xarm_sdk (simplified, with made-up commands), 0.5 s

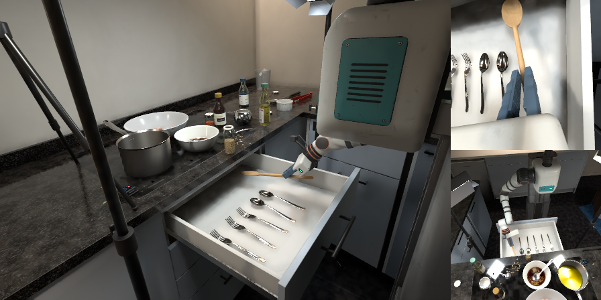R 355 -325 77, 64 22 -74, 25 -97 -7, 10. Camera -32 482 598, 59 -68 -42, -77 -63 -7
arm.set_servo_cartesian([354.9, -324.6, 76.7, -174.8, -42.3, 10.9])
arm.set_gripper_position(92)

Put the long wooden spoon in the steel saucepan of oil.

arm.set_servo_cartesian([341.6, -311.2, 93.9, -173.2, -42.7, 14.3])
arm.set_gripper_position(0)
